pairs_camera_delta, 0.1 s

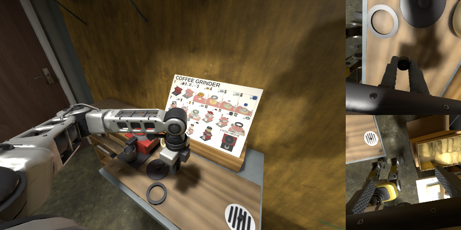R 372 9 0, 0 84 54, 86 27 -42, 110. L 10 193 464, 1 84 54, 55 -45 70, 21. Base. Camera 549, 0 -84 -54

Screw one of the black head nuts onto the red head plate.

R: position x=+0 y=+0 z=+0 | L: position x=-34 y=-35 z=+24 rotation rx=+0.0 ry=-5.3 rz=-2.8 grip=-10
